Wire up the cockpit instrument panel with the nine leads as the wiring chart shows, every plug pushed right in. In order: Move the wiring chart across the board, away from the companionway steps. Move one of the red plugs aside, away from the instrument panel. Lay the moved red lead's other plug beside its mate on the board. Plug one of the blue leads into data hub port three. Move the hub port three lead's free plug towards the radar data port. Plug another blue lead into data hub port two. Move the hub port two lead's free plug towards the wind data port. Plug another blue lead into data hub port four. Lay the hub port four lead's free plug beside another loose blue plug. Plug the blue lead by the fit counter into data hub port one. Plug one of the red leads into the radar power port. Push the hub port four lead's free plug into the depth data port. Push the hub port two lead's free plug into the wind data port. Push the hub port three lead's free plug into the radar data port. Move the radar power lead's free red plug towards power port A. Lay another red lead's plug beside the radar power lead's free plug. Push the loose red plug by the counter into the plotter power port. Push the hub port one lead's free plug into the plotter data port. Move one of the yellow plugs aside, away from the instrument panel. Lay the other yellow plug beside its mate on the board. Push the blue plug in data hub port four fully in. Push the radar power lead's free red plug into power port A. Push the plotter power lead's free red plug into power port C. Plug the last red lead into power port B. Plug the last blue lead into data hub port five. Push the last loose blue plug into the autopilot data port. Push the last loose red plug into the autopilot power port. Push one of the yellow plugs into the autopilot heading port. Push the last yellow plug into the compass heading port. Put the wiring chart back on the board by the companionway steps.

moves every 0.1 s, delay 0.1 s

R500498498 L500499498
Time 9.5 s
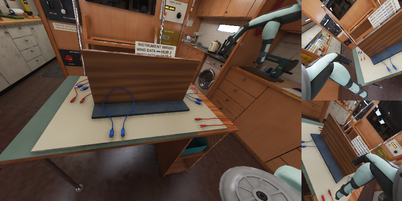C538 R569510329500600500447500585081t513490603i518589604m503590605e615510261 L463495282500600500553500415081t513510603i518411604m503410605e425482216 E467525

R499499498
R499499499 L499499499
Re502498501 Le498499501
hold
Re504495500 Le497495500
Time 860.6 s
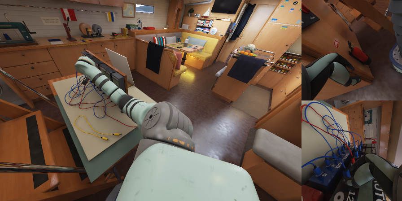C542 R419595408537581545427496568012t513522604i513557605m506536562e479590342 L452719155500600500588500453013t513479605i513443605m505463562e505612128 E428540

R481484478502501497500
R475486473502501496500e476489488
R471488470502501495500e474487486
R471489470503501495500
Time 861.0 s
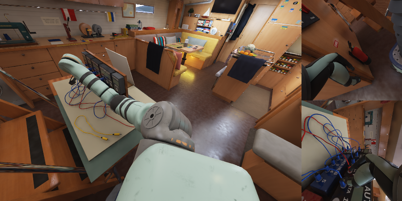C542 R411590400541579546427497569012t513522604i513557605m506536562e471587338 L452719155500600500589500453013t513479605i513443605m505463562e505613128 E428540

R478491475502501496500
R486493483501501497500
R493496492
hold
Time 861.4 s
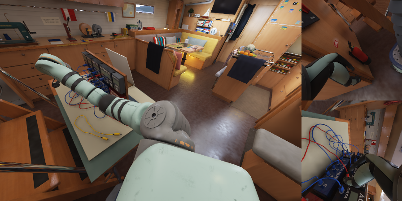C542 R401586389547574548428500570012t513522604i513557605m506536562e461582332 L452719155500600500588500453013t513479605i513443605m505463562e505612128 E428540

R501499500
hold
R502499499t500501501i500499500
R506501495500501500500t500503500i501495499
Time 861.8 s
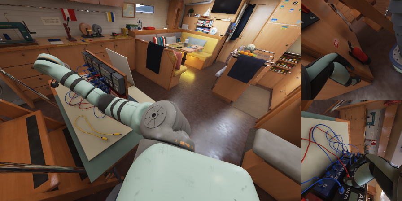C542 R401586389547574548428500570012t513522604i513557605m506536562e461582331 L452719155500600500588500453013t513478605i513443605m505463562e505612128 E428540

R512503489500503500500t500501500i500499500
R520506481500505500500
R527509474500507500500
R532511470501508500500
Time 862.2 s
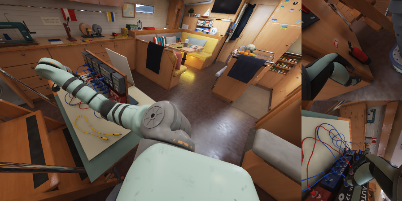C542 R407589382549575545432500573010t513523604i513555605m506536562e463588328 L452719155500600500588500453013t513479605i513443605m505463562e505612128 E428540

R534512468500509499500m500500501
R534512467500510499500
R534513466500510499500e511527471
R535513467500509499500
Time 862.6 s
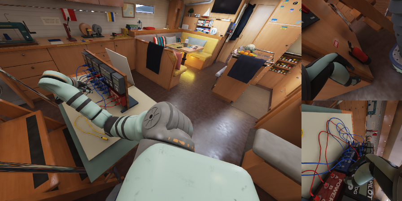C542 R421595368553575540441499581010t513523604i513556605m506536562e467603317 L452719155500600500588500453013t513479605i513443605m505463562e505612128 E428540

R535512467500509499500
R535512468499510499500
R535513470499510499500
R537514477500509498500
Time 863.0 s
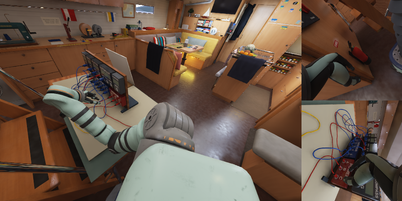C542 R436601354558575532452499588010t513523604i513556605m506536563e473614304 L452719155500600500588500453013t513479605i513443605m505463562e505613128 E428540

R540514484500508499500
R544515494500507499500e529517490
R546516502499507499500e534516497
R547516505499507499500e536514497
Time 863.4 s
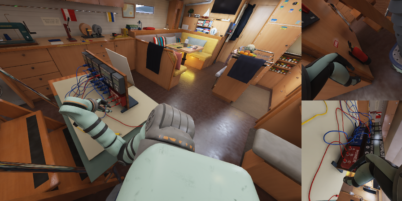C542 R454608348561575526462499592010t513523604i513556605m506536563e484622295 L452719156500600500588500453013t513479605i513443605m505463562e505613129 E428540

R547516506500506499500e538513497
R546515509
R544512513
R542509518500497500500
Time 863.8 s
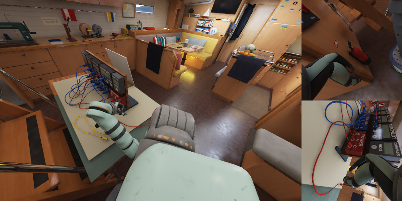C542 R474615351563574522467500595010t513523604i513556605m506536563e501628294 L452719156500600500588500453013t513479605i513443605m505463562e505613128 E428540

R540507522500493500500
R540506524500490500500e558497516
R539506525500490500500e563491517
R538506526500490500500
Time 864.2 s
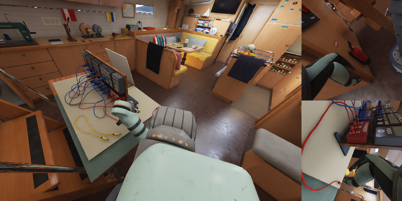C542 R492619361560574529457500590010t513523604i513556605m506536563e524629299 L452719155500600500588500453013t513479605i513443605m505463562e504613128 E428540

R537505526500490500500
R533505525500490500500
R529506524500490500500
R526506524500491500500
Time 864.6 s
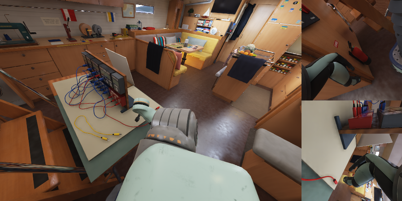C542 R507622372556574538444500583010t513523604i513556605m506536563e551620305 L451719155500600500588500453013t513479605i513443605m505463562e504613128 E428540

R524505524500492500500e542469506
R522505523500492501500e536469505
R520505520500493501500e529473502
R515504515501495500500
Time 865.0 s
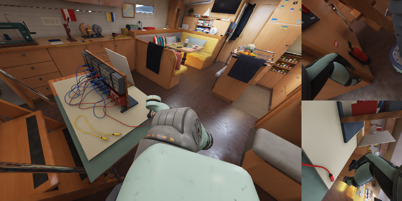C542 R517625383550575544434500575010t513523604i513556605m506536563e569607307 L451719155500600500588500453013t513479605i513443605m505463562e504612128 E428540

R509502510501496500500
R504500505
hold
hold
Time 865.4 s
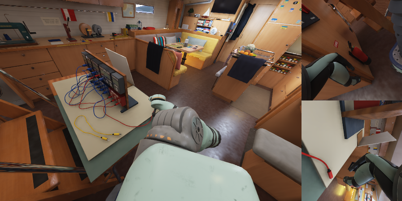C542 R521626387548574547431500572010t513523604i513556605m506536563e575601308 L451719155500600500588500453013t513479605i513443605m505463562e504612128 E428540

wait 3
R499499500
R498500500
hold
R498499500
hold
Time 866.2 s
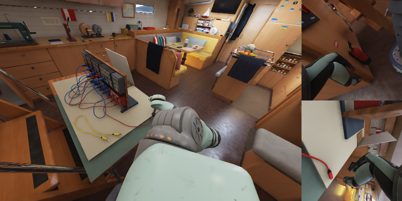C542 R521626387548574547431500572010t513523604i513556605m506536563e575601308 L451719155500600500588500453013t513479605i513443605m505463562e504612128 E428540

hold
R503500502500501500500
R507502505
R508507506500502500500
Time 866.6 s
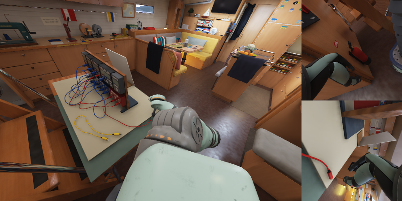C542 R521626387548574546431500573010t513523604i513556605m506536563e575601308 L451719155500600500588500453013t513479605i513443605m505463562e504612128 E428540

R508511506500502500500
R506514505
R504514503500501500500
R501512501
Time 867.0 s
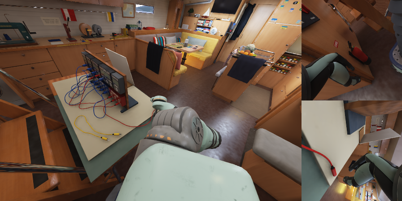C542 R525631389549574545433499574010t513523604i513556605m506536563e575601306 L451719155500600500588500453013t513479605i513443605m505463562e504612128 E428540

R500508500
hold
R499500500
hold
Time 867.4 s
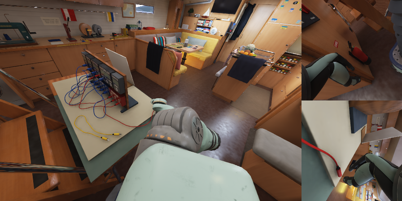C542 R526635390550574545433499575010t513523604i513556605m506536563e575602305 L451719155500600500588500453013t513479605i513443605m505463562e504612128 E428540

hold
hold
R500504500501500500500
R500510500502500501500
R499513500502500502500
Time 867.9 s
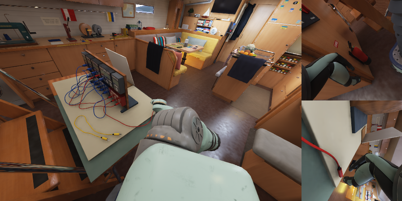C542 R526637390549574546433498575010t513523604i513556605m506536563e574603305 L451719155500600500588500453013t513479605i513443605m505463562e504612128 E428540

R499514500502500502500
R500512500
R499508500501500501500
R499504499
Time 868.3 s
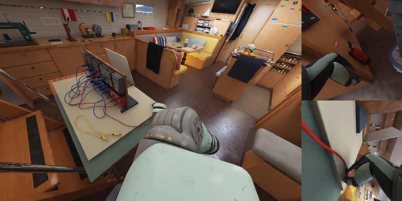C542 R526643390548574547433495574011t512523604i513556605m506536563e573605302 L451719155500600500588500453013t513479605i513443605m505463562e504613128 E428540

R500502500
hold
Rt503501501i500496500
Rt503504501i501494500
Ri501494500
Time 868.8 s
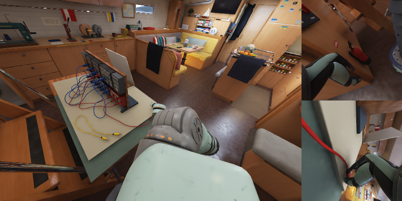C542 R525643390547574548434494574010t510524604i512555606m506536563e573606302 L452719156500600500588500453013t513479605i513443605m505463562e504613129 E428540

Rt503505500i501493500
Rt503507499i501492499
Rt503508499i501491499
Ri501490499
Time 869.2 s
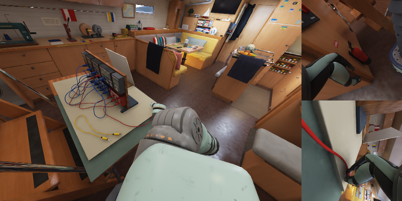C542 R525643390547574548433494574006t510526605i513552607m506536563e573606302 L452719156500600500589500453013t513479605i513443605m505463562e504613129 E428540

Rt502501500
Rt502505499i501491497m500500499
Rt503509497i502488495m500500497
Rt503512496i502487494
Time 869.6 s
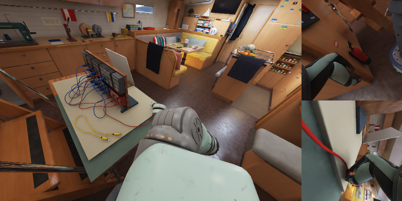C542 R525643390547574548433494574002t510528605i513548607m506536562e573606302 L452719156500600500589500453013t513479605i513443605m505463562e504613128 E428540

Ri502487495m500500497
Rt503514496i503483494m500500497
Rt503513497
hold
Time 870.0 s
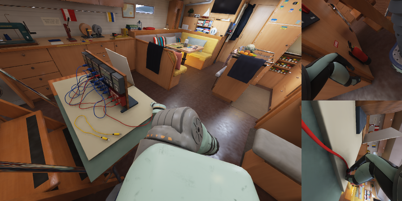C542 R525643390547574548433494574001t511530604i513550607m506536558e573606302 L452719156500600500588500453013t513479605i513443605m505463562e504613129 E428540

Rm500500497
hold
hold
R502499501t502513495i503481493m500500498
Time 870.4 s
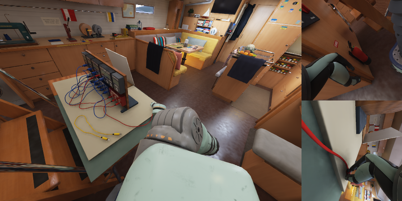C542 R525643390547574548433494574000t511530605i513550607m506536556e573606302 L452719156500600500588500453013t513479605i513443605m505463562e504613129 E428540

R501495501
R497487498499501499500m500501498
R492480493t502511497i502487496
R485475487499501499500t502508498i501491497e496502504
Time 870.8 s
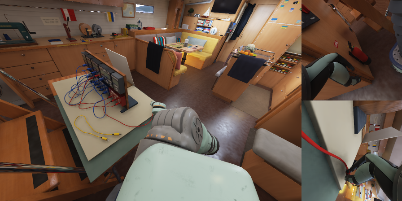C542 R525641389548574547434495575001t511528605i513548606m506537554e573605302 L451719155500600500588500453013t513479605i513443605m505463562e504612128 E428540

R481472483498502498500m500500501e490507505
R477473480498504498500t503511497i502489497e481515505
R474475479498505498500t502513496i502488496
R471478478498506499500t502514496i502487496
